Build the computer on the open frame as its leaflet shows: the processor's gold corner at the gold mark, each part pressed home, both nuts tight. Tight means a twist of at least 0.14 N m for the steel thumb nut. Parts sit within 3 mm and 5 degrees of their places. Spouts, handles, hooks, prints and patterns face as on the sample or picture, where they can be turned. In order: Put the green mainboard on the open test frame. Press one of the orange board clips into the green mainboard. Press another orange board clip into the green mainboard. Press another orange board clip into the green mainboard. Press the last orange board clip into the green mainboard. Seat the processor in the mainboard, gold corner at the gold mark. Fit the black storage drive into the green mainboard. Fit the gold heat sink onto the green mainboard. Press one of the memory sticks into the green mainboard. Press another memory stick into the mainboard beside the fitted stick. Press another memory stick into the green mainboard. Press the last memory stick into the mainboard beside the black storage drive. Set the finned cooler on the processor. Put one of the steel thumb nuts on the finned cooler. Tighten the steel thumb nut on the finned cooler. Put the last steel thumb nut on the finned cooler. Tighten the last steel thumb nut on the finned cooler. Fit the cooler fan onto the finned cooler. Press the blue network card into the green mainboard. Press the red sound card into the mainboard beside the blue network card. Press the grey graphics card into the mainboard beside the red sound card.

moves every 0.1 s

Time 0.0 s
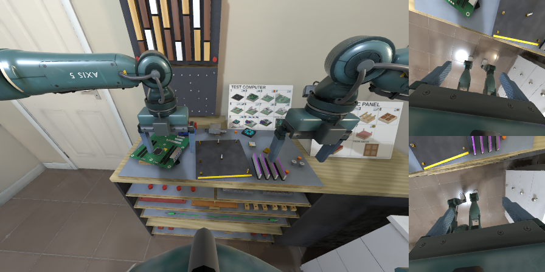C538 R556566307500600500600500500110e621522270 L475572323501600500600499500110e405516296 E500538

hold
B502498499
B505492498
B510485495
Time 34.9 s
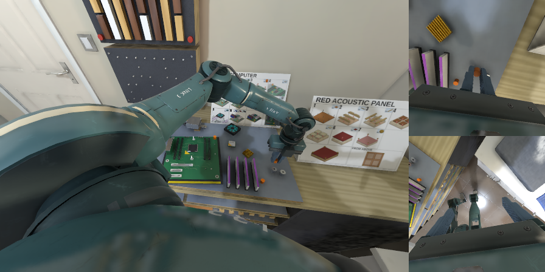C545 R596563242500600500569500428110e614519170 L572622334501600501599499483015e503538341 E546544

L447495488
L446496488
L448497488
L448499488
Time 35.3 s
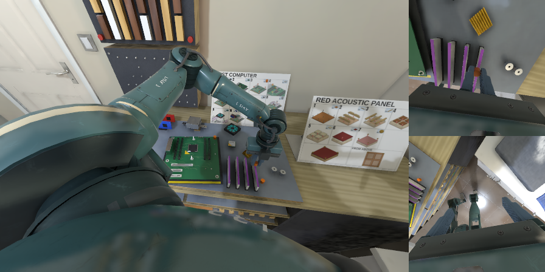C545 R596563242500600500569500428110e614519170 L549620329501600500599499483015e484533349 E546544

L446499487e459492507
L447499488
L448499488
L452500489
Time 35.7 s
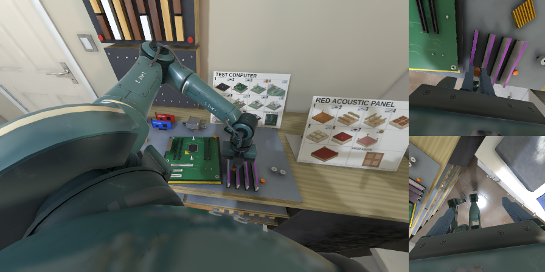C545 R596564242500600500569500428110e614519170 L526619323501600500599499483015e465531351 E546544

L461502491e461511499
L471504493e470514498
L482508496e485509498
L493510498
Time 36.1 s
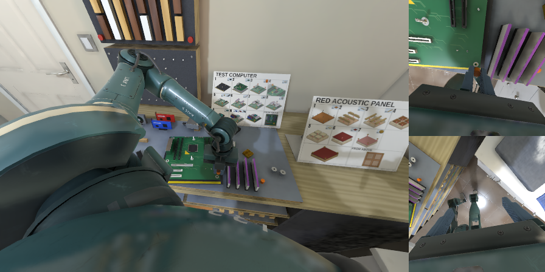C545 R596564242500600500569500428110e614519170 L513621320501600500599499483015e452535351 E546544

L498507500
hold
L500501500
hold
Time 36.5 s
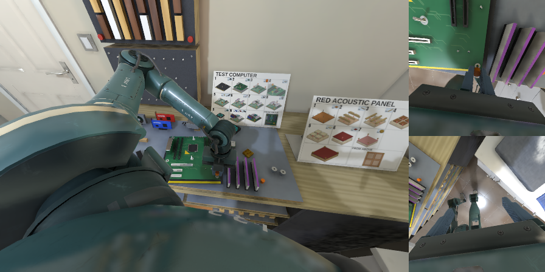C545 R596563242500600500569500428110e614519170 L512623320500600500599500483015e452536351 E546544

hold
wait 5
L500503500
L501507501
L501509501
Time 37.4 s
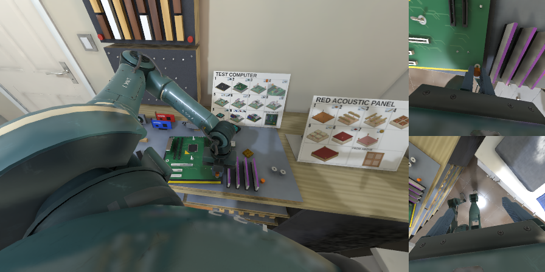C545 R596563242500600500569500428110e614519170 L512624320500600500599500483015e453536351 E546544

L500510500e500508501
L499510499e499512501
L499510500e500511499
L500509500
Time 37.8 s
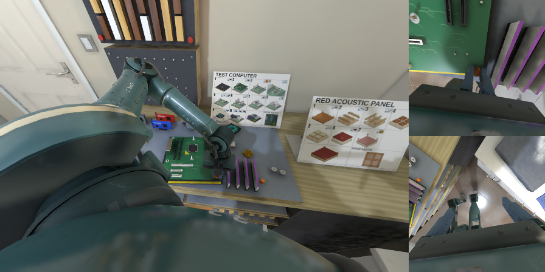C545 R596564242500600500569500428110e614519170 L512628320500600500599500483015e453541351 E546544

L499509499499500501500
hold
hold
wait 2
L498511499
